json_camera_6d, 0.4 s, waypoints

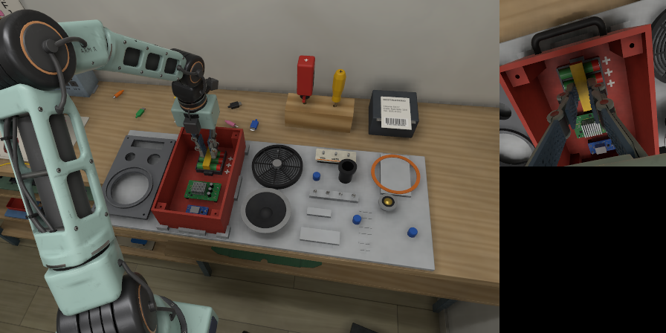R -111 -44 995, 9 57 82, 98 10 -18, 17. Base. Camera 862, -9 -56 -82
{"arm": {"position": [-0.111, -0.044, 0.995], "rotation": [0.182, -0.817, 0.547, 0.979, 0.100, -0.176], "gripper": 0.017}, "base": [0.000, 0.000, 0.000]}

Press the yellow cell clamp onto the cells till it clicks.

{"arm": {"position": [-0.110, -0.039, 1.003], "rotation": [0.181, -0.817, 0.547, 0.979, 0.099, -0.176], "gripper": 0.009}, "base": [0.000, 0.000, 0.000]}
